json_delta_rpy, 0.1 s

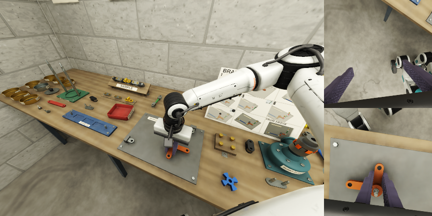R 372 -133 808, 1 0 -100, 64 77 0, 21. L 340 380 1057, 0 0 -100, 0 -100 0, 128. Base. Camera 151 -25 1263, 73 -22 -65, -29 -96 0

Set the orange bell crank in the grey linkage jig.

{"right": {"grip": 0.32}}
